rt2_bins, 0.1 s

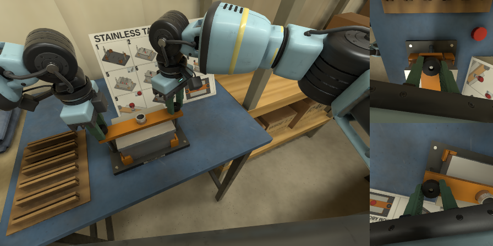R 535 -9 124, 0 0 -100, -72 69 0, 30. L 462 195 123, 0 0 -100, 99 10 0, 30. Base. Head -5 50. Camera 179 -7 467, 64 -6 -77, -9 -100 0

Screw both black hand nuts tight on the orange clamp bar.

0 128 128 128 128 128 86 255 128 128 128 128 128 86 254 128 128 128 128 128
